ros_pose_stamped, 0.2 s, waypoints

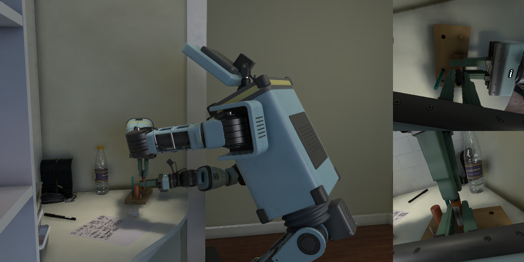R 581 71 68, 84 53 -9, 53 -85 0, 15. L 577 68 113, -1 -1 -100, -96 -29 1, 14. Base. Camera -380 1300 506, 48 -87 -13, -87 -49 0
right_pose: {position: {x: 0.5814, y: 0.0708, z: 0.0679}, orientation: {x: -0.708, y: -0.205, z: -0.649, w: 0.186}}
right_gripper: {position: 0.0147}
left_pose: {position: {x: 0.5768, y: 0.0680, z: 0.1134}, orientation: {x: 0.804, y: -0.595, z: 0.000, w: 0.004}}
left_gripper: {position: 0.0142}
base: {forward: 0.0000, left: 0.0000, turn_left: 0.000}

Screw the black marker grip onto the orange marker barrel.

right_pose: {position: {x: 0.5809, y: 0.0710, z: 0.0682}, orientation: {x: -0.710, y: -0.206, z: -0.647, w: 0.186}}
right_gripper: {position: 0.0003}
left_pose: {position: {x: 0.5770, y: 0.0681, z: 0.1135}, orientation: {x: 0.788, y: -0.615, z: 0.000, w: 0.004}}
left_gripper: {position: 0.0000}
